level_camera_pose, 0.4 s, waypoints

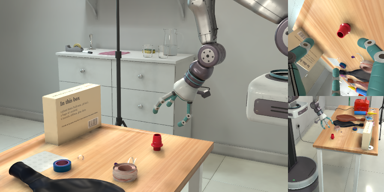R 79 307 1036, -49 82 29, -9 29 -95, 86, tips 0 -50 123, 43 25 123, -43 25 123. Camera 439, 0 24 97, 100 -1 0
R520577509451582529491529405086t500500500i500500500m500500500

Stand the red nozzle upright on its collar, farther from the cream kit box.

done
